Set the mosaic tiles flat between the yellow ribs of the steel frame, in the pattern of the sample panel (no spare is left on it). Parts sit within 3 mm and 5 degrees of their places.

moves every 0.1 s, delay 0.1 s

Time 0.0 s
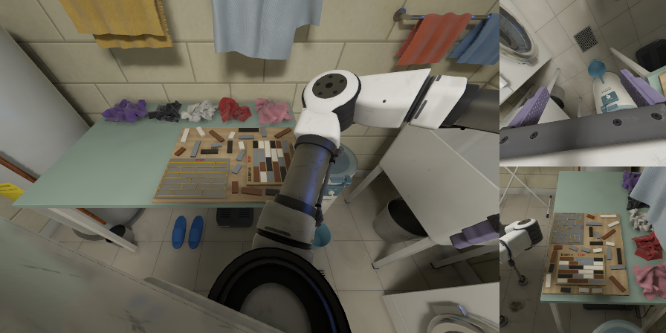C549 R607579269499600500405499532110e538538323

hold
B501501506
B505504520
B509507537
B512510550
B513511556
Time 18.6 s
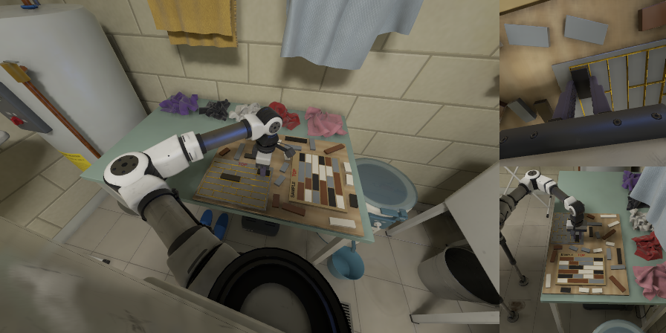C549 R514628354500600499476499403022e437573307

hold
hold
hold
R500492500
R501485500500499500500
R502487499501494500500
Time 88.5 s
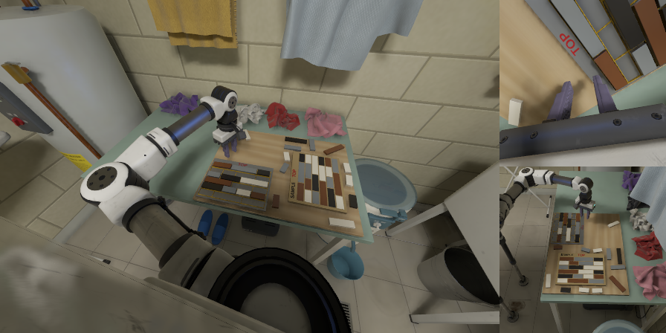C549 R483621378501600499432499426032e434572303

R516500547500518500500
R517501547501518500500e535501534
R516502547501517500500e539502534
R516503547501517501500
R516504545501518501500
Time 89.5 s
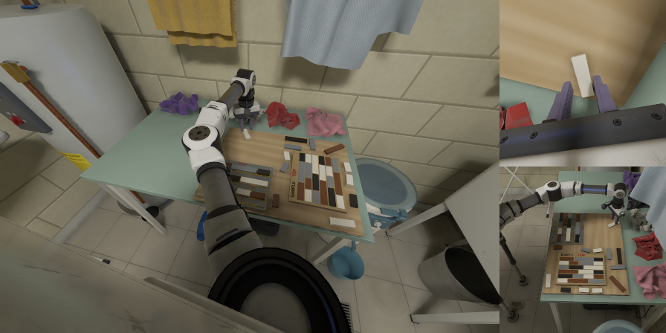C549 R496624416500600499404499472032e471571331

R499500500
R499502500
R499508500
R500515501
R500515501
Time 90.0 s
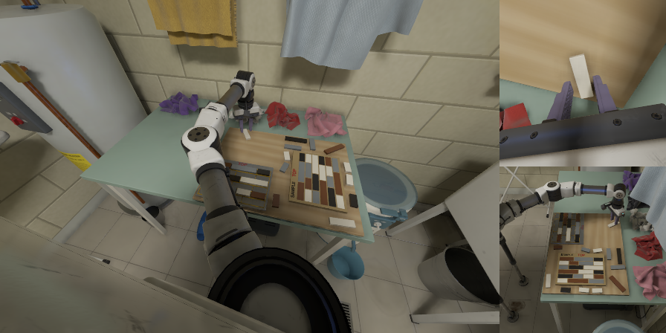C549 R496628416500600499404500472032e470573331

R500510500
hold
R500501500
hold
hold
R500500500500500500468
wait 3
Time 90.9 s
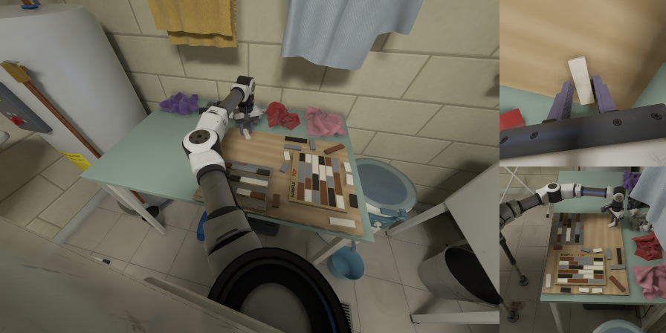C549 R496630416500600499404500472032e470574331

hold
hold
hold
hold
R500489500
R500480498500499500500
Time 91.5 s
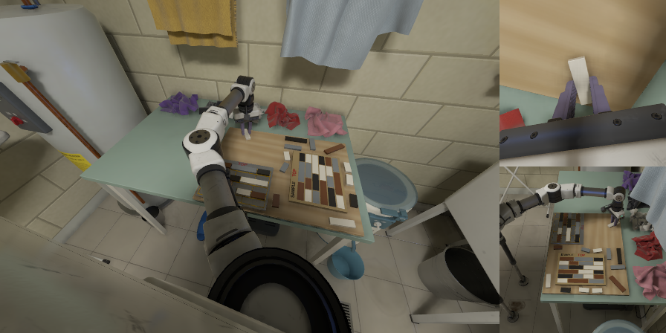C549 R496630416500600499404500472022e470574331

R500479487500494500500
R499485474500488500500
R498489462500484500500
R498492453499482499500
R498494449499482499500
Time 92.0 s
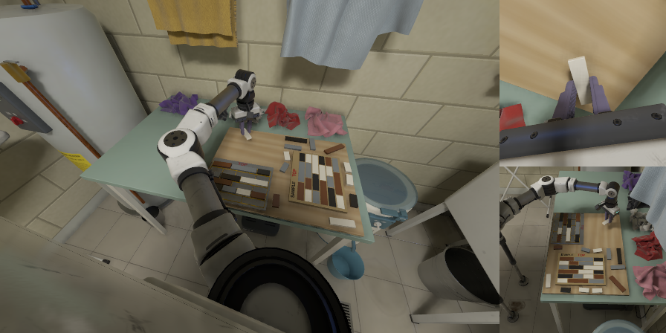C549 R495621404500600500411500454022e459570325

R498496449499482499500e465504473
R498498450499482500500
R498500450499482500500
R498501449499482499500
R498501449499482499500
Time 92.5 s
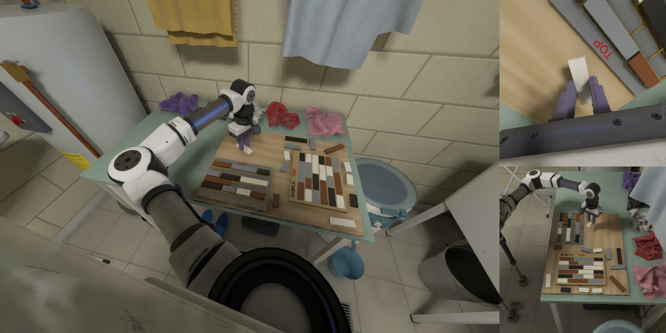C549 R494619377500600500432500427022e439571309

R498502449499482500500
R498503449499482500500
R498504449499482499500
R498504451499482499500
R499505458499483500500
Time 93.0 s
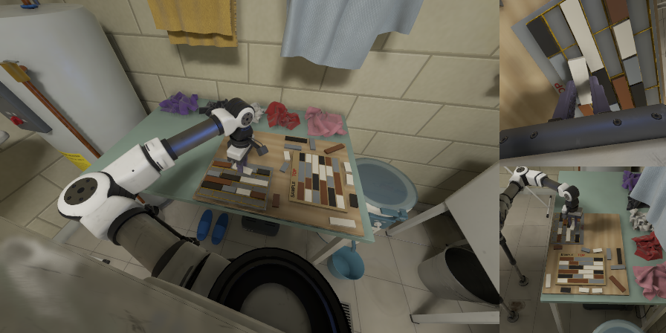C549 R493620347500600500463500407022e425572288

R499506468499485500500
R499505482499491500500e495504489
R500502494e498506497
Re500503501
R500500500500500500500
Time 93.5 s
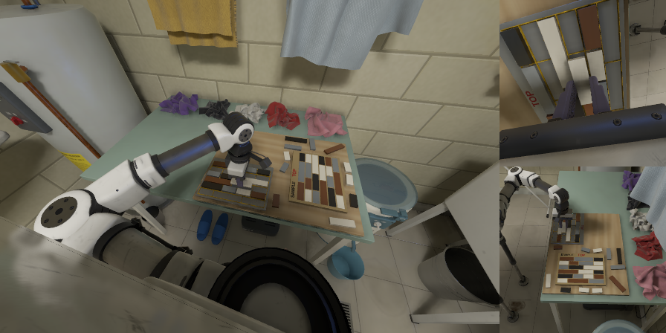C549 R493623338500600499476499403022e422574283

R500500500
hold
R500504500
R500508500
R500509500
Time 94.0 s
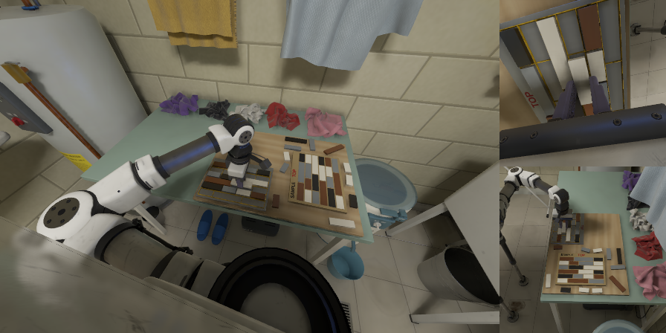C549 R493625338500600499476499403022e422575283

R500508500
R500506500
R500504500500500500510
hold
hold
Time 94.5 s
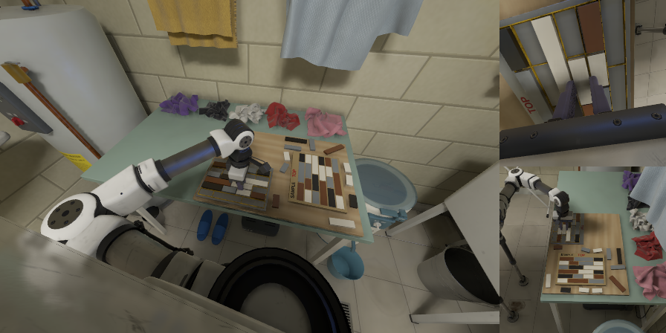C549 R493628338500600499476499403022e422577283

hold
hold
hold
R500492500
R502486501500499500500
R512487506500497500500
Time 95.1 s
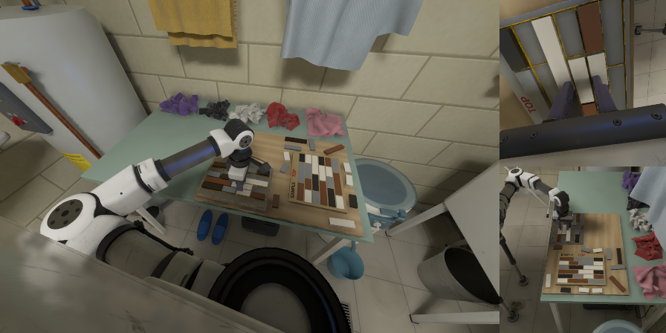C549 R493626338500600499476499403032e422576283

R524493512500494500500
R535496518500492500500
R543497522500492500500
R547497523501492500500
R547498523501492500500
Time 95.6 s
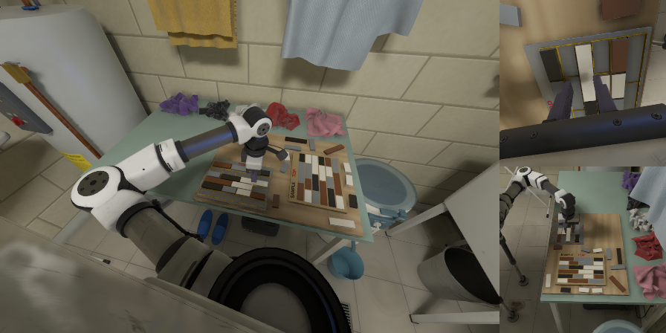C549 R507622345500600499487499401032e431572299

R546498523500492500500
R546498523500492499500
R547499523501492499500
R547499523501492500500
R546499523501492500500
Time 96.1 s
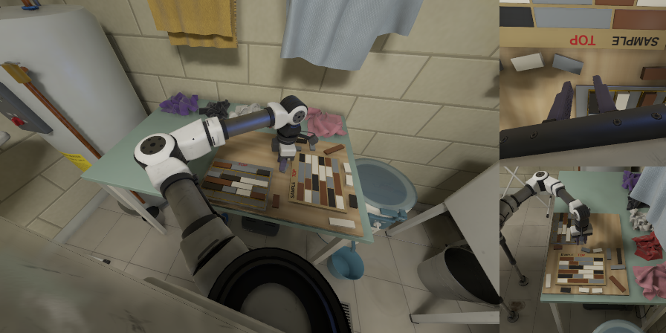C549 R533621358500600499503499400032e452568320

R546500523501492500500
R546500523500492499500
R546500524500492499500
R546501524501492500500
R546501523501492500500
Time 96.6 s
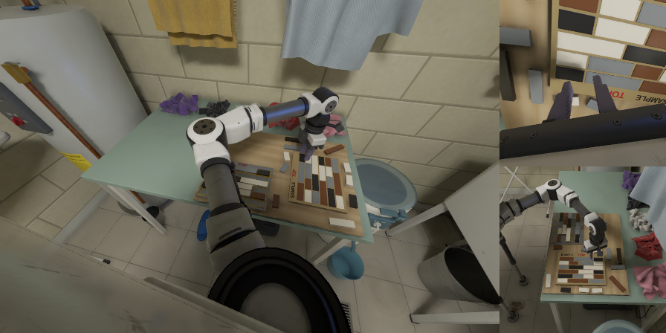C549 R558621370500600498518498402032e477567333

R546502523501492500500
R546502524501492500500
R546503524501492499500
R544505523501492499500
R538507520501492500500
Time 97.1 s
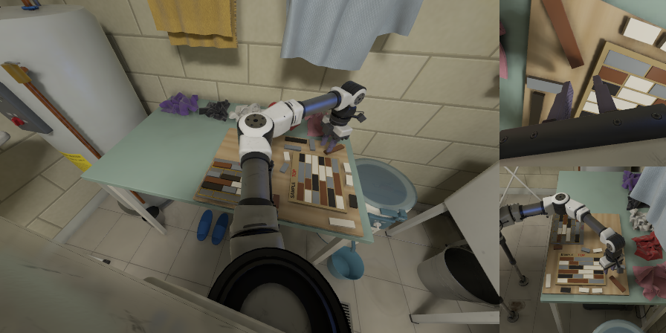C549 R584622383499600498533499406032e507567337

R529507515501493500500
R515504509
hold
hold
R500500501500500500500
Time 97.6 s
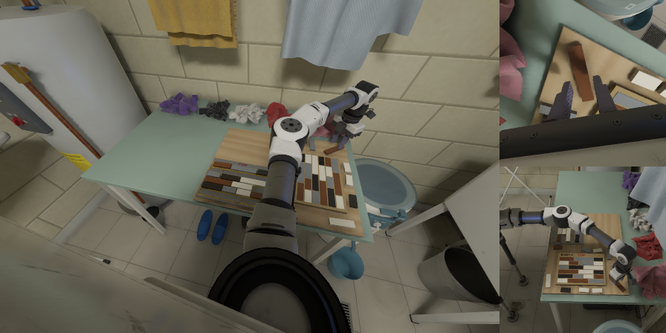C549 R596625389499600499542499409032e525569335

hold
hold
R500509500
R500517500
R500516500
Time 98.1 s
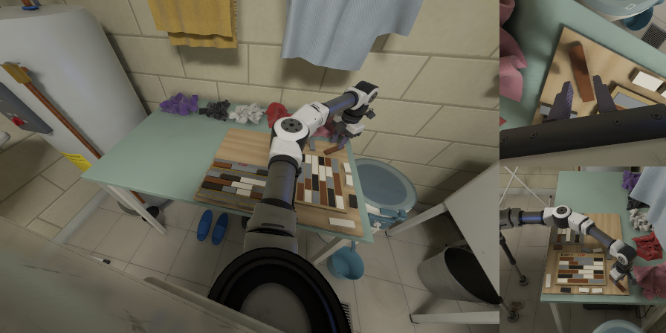C549 R597627389499600499542499409032e525571335

R500510500
hold
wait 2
R500500500500500500468
hold
hold
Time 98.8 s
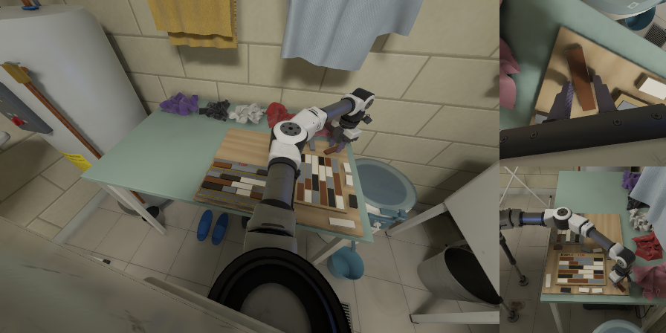C549 R597631389499600499542499409032e525572335

hold
hold
hold
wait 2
R500489500
R498480499
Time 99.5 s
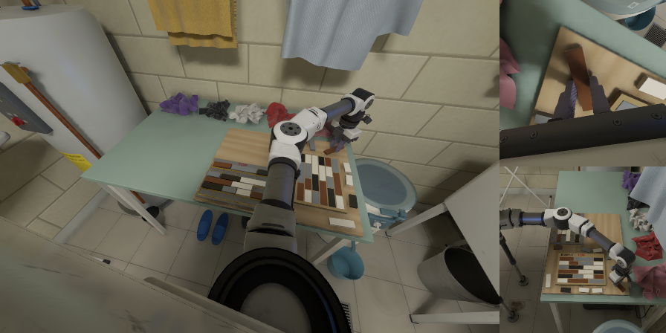C549 R597631389499600499542499409022e525571335

R488480493500502500500
R475487486500505500500
R463491481500507500500e447498505
R455493477499507500500
R452495475499507500500
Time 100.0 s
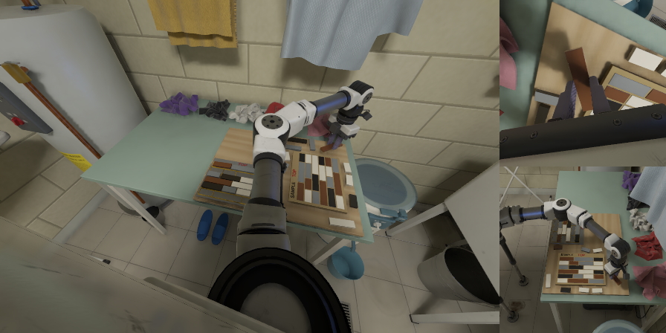C549 R587622384499600500536500407022e511568337

R452496474499508500500
R452497474499508500500
R451498474499508501500
R451499474499508501500
R452499474499507500500
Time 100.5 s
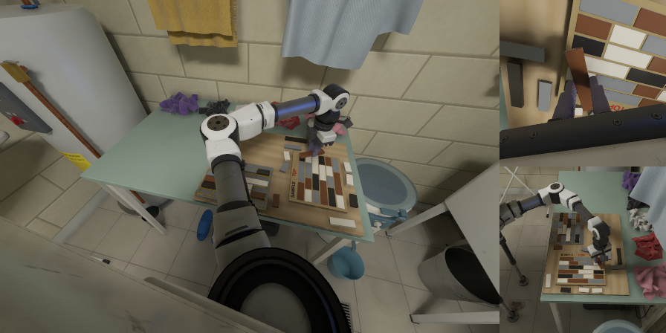C549 R561620371500600500522500402022e479566333

R452499474499507500500
R451500474499508500500
R451501474499508501500
R452501474499507501500
R452501474499507500500e458507465
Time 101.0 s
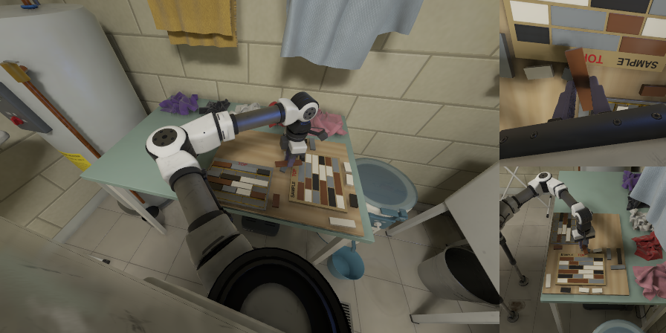C549 R532619355500600500506500400022e448567317

R451501474500508500500e459509461
R451502474500508500500
R452502474499508500500
R452502475499507500500
R452502475499507501500
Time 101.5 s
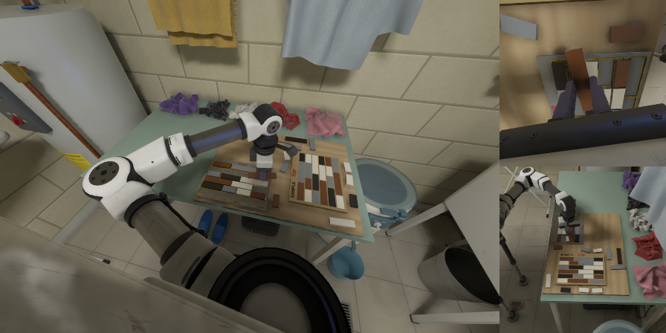C549 R509620343501600500493500400022e431571298

R452503474499508501500
R453503475500508500500
R460504479500507500500
R470505484499506500500
R484503491
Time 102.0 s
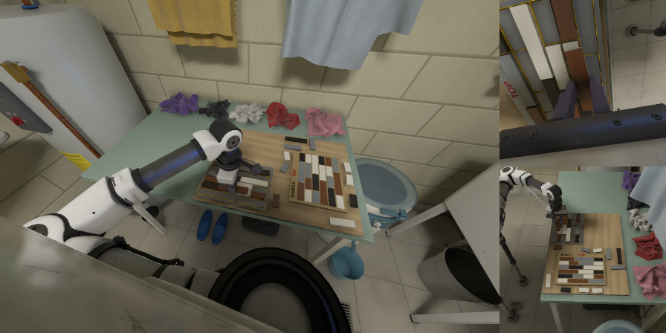C549 R483622329501600500478500402022e417576266

R495501497
R499500500500500501500
hold
R500500500
R501503500
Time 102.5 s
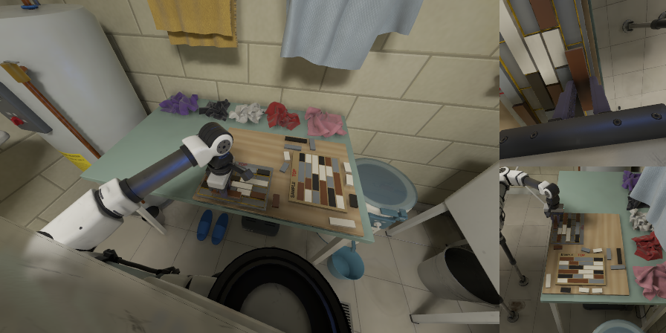C549 R480622327500600499476499403022e417576264

R501507500
R500509500
R499509500
R500506500
R500504500500500500510
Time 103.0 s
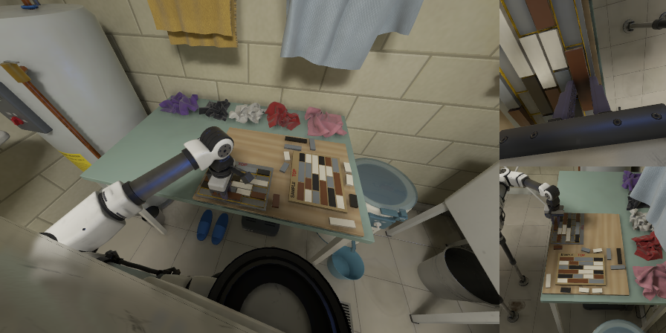C549 R480626327500600499477499403022e417577264

hold
hold
hold
hold
hold
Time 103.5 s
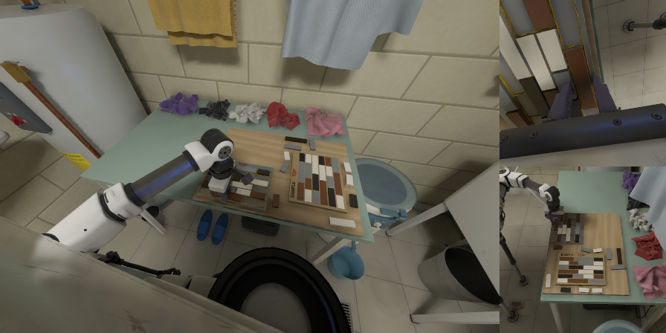C549 R480627327500600499477499403032e417578264

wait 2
R501492500
R503485501500501500496
R514487504500507500500
R527493508500513500500
R541496512500517500500e513498545
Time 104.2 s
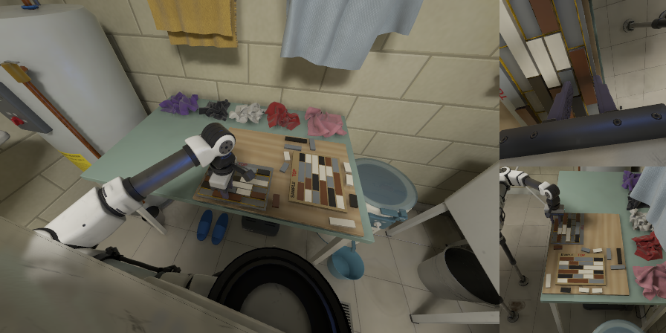C549 R483623328500600499472499404032e417575267

R550496514500518500500e519498554
R554497515500519499500
R554498516500519499500
R554498516500518500500
R554499515501518500500
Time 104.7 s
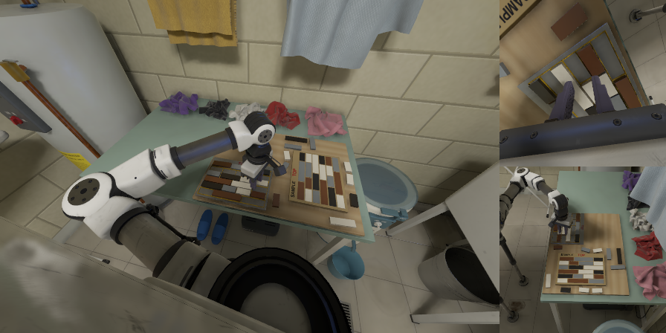C549 R509620336500600499442499419028e429572295

R554499515501519499500
R554499515500519499500
R554499516500518500500
R554500516501518500500
R554500515501519499500
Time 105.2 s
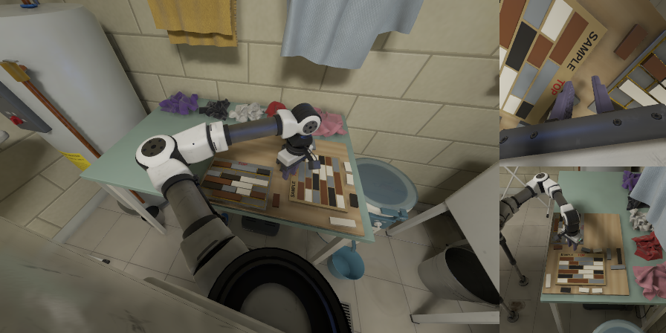C549 R541619345499600499415499447028e458569324

R554500515500519499500
R553501516500518500500
R553501516500518500500
R554502516501519499500
R554502516501519499500
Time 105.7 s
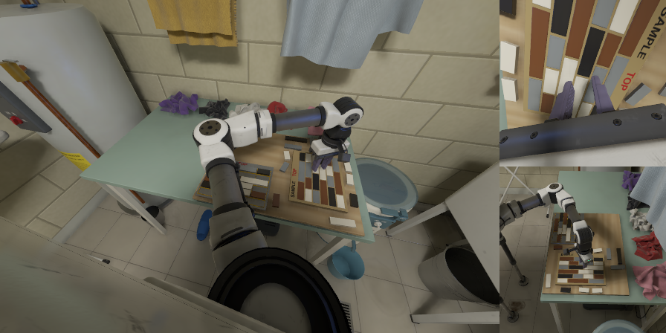C549 R568620352499600498403499476028e481569334

R553503516501518500500
R552504515500518500500
R544506513500517499500
R533507511501515499500
R518505507501509499500
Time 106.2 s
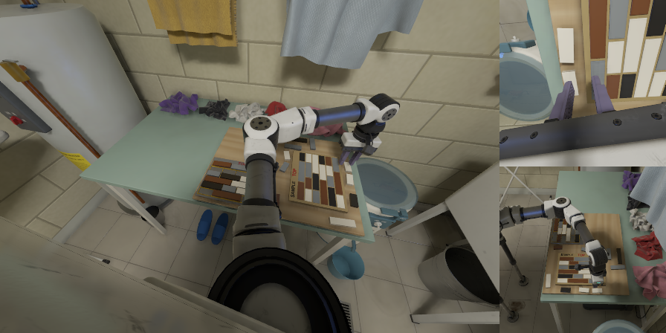C549 R596622360499600498401499511028e510570337

hold
hold
hold
R500509501
R500516501
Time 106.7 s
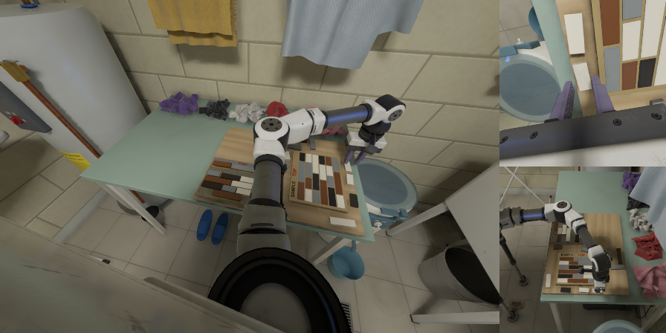C549 R601623362500600499402500519028e514570337

R499515500
R499509500
R500504500
hold
hold
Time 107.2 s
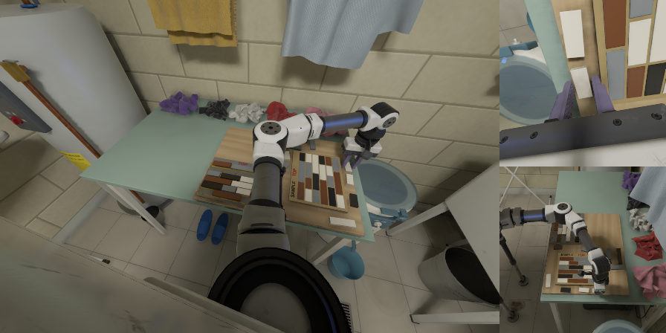C549 R600629362500600499402500519028e514573337

R500500500500500500472
hold
hold
hold
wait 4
R500489500
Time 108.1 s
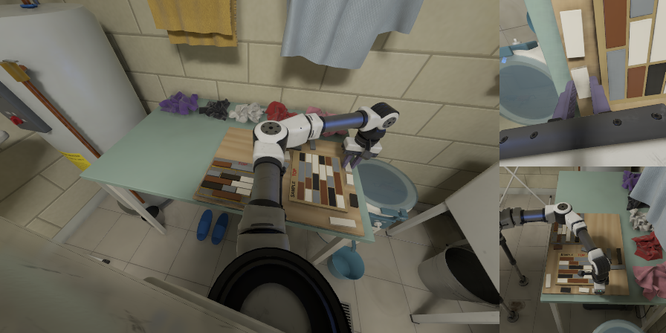C549 R600629362500600499402500519022e514573337

R498480500500499500500
R486481499500494500500e488493501
R472487499500488501500e473497501
R458492499500485500500
R449494499500484500500
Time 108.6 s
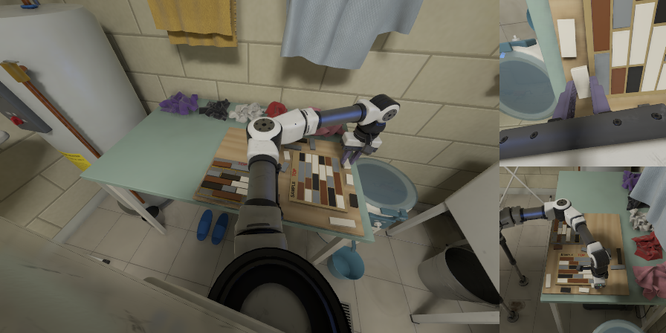C549 R594622361500600499400500509022e508571338

R445495499499483500500
R445496498499483500500
R445498498499483501500
R445498498499483501500
R445498499499483500500
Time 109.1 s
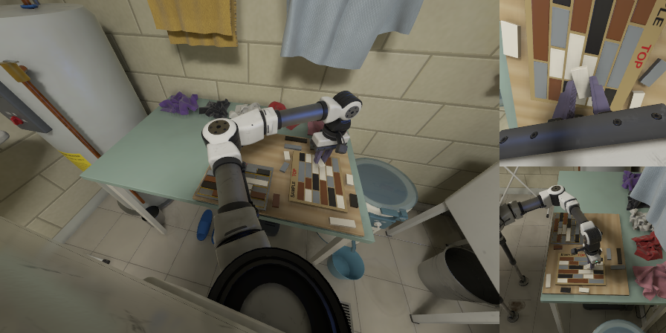C549 R566620361500600499402500478022e480570334

R445499499500483500500e453504479
R445500498500483501500
R445500498499483501500
R445499499499483500500
R446500499500483500500
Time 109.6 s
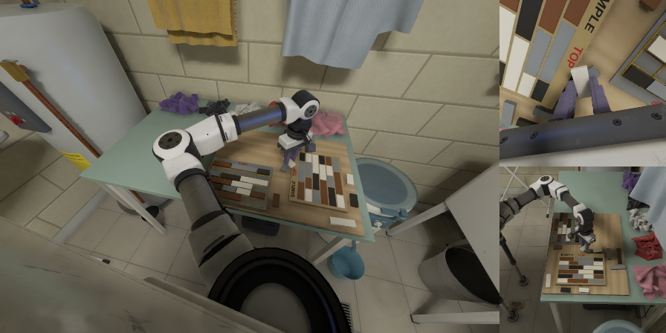C549 R535619360500600499415500448022e455570322

R446501499500483500500
R445501499500483500500
R445501498500483501500
R446502498500483501500
R446502499500483500500e477505468
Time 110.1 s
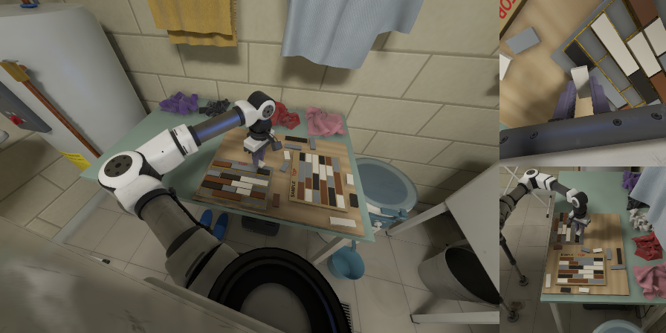C549 R506619359501600499436500423022e435571304

R445502499500483500500e478506466
R445503498500483500500e482502468
R447504498499484501500e485502471
R455503499500484501500e488502475
R465504499500486500500
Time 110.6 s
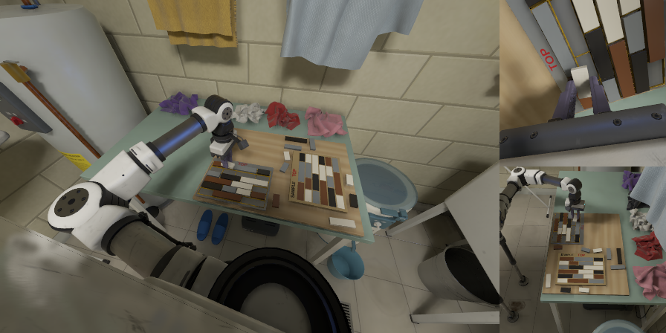C549 R474622358501600499466499406022e423574283

R481503500500492500500
R494501500
hold
hold
R500504500
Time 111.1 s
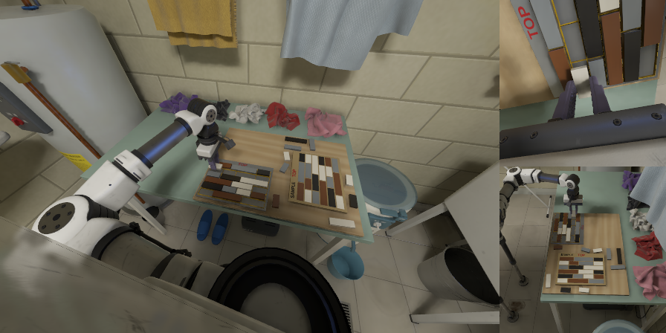C549 R466623358501600499476500403022e421575281

R501508500
R501510500
R500509500
R500506500
R500504500500500500510
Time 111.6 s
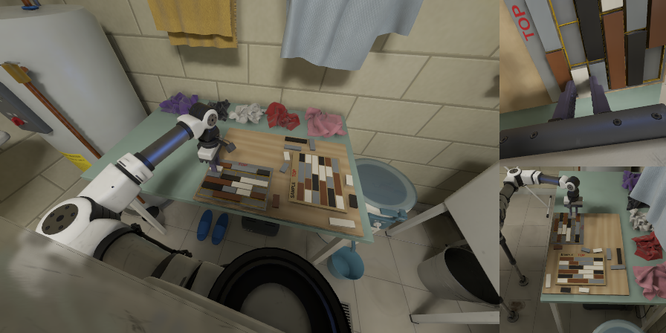C549 R467627358501600499476500403022e421577281

hold
hold
hold
hold
hold
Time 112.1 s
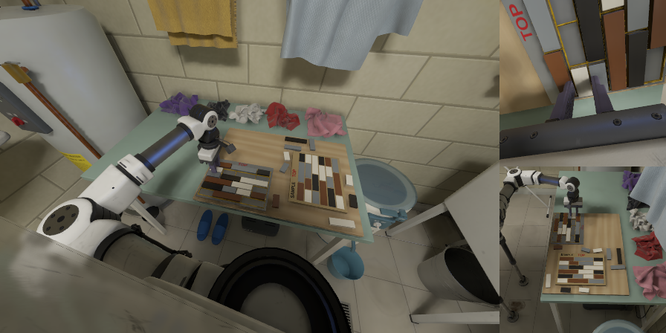C549 R467628358501600500476500403032e421577281

hold
hold
R500493500
R501486499500501500496
R507486496500506500500
R513491492500513500500
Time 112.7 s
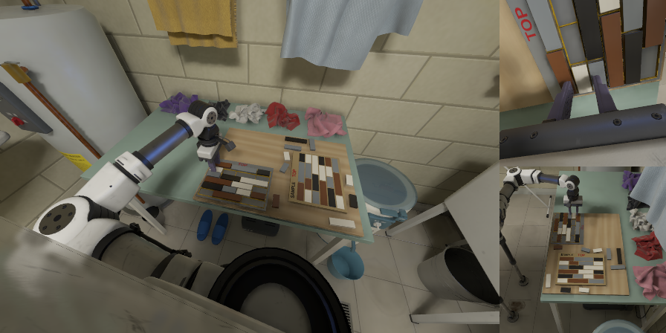C549 R468623357501600500472500404032e421575281

R520494488500517500500
R524495486500518500500
R525497485500518500500
R525498484499519500500
R525498484499519500500
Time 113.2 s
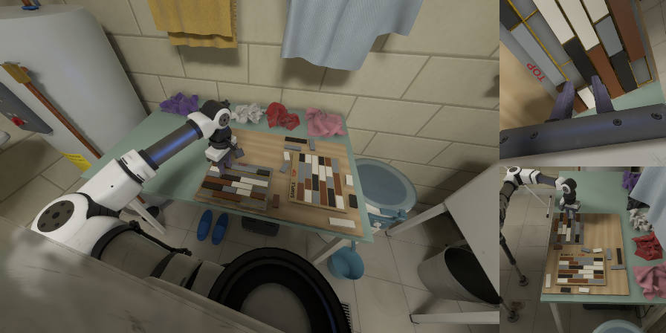C549 R479621351500600500445500417028e422574281

R525498485500518500500
R525499485500518500500
R526499485500519500500e504503509
R526499485500519500500e505505511
R525500484499518500500e505502511
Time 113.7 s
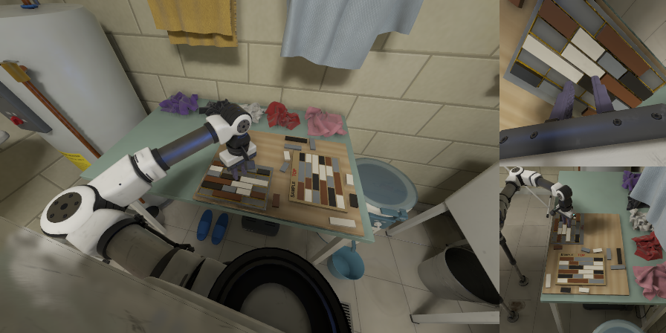C549 R493619342500600500419500441028e423572285

R525501484499518500500e506499512
R525502484500518500500e507503513
R526501485500519499500e508503514
R526501485500519499500
R525503485500518500500
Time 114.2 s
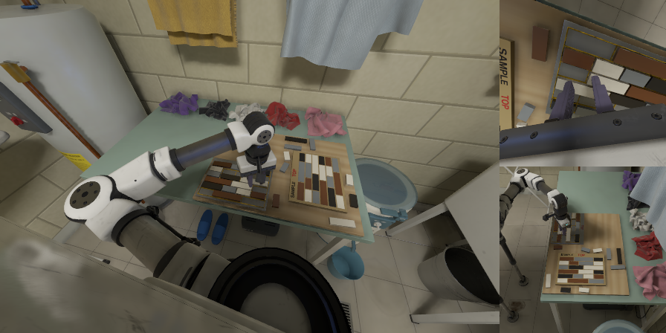C549 R508620333500600500403500476028e428575294

R525504485499518500500
R525504485499519500500
R525504485500519500500
R521506487500517500500
R516507490500515500500
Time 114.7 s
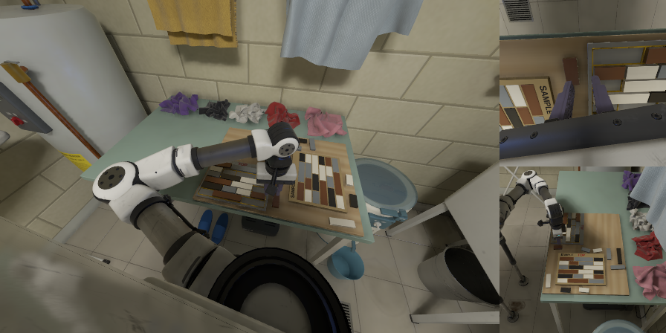C549 R520622325500600500400500508028e433575302

R509504494500509499500
R503501498
hold
hold
R499509500
